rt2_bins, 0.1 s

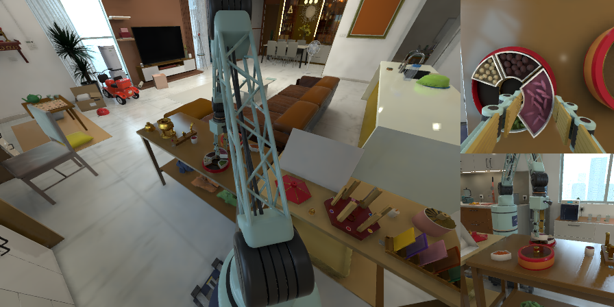R 602 -520 97, 0 1 -100, -17 -99 -1, 57. Base. Camera 31 142 796, 46 -61 -64, -80 -60 0

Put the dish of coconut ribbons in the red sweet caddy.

0 127 128 126 128 128 128 186 128 128 128
